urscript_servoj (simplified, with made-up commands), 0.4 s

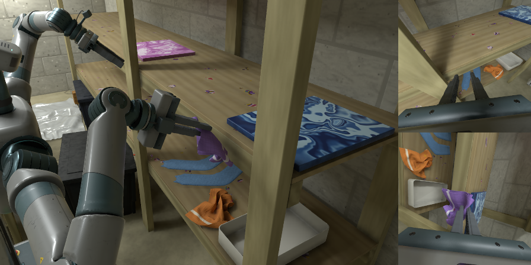R joints 145 91 -93 138 -101 84 -41, 473 -461 506, 90 -5 -44, 44 -3 90, 8. L joints 147 52 -96 131 99 -70 -118, 490 154 540, 70 -31 -64, -40 -92 0, 36. Torso joints 387. Base. Camera 66 -1037 878, 49 73 -47, 83 -56 0
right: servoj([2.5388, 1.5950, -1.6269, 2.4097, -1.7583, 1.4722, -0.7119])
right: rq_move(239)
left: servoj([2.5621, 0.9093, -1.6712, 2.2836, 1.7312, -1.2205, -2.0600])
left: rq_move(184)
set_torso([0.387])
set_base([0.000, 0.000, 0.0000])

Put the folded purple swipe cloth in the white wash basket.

right: servoj([2.5719, 1.5964, -1.6572, 2.4104, -1.7572, 1.4732, -0.7127])
right: rq_move(245)
left: servoj([2.5622, 0.9075, -1.6727, 2.2820, 1.7315, -1.2191, -2.0602])
set_torso([0.343])
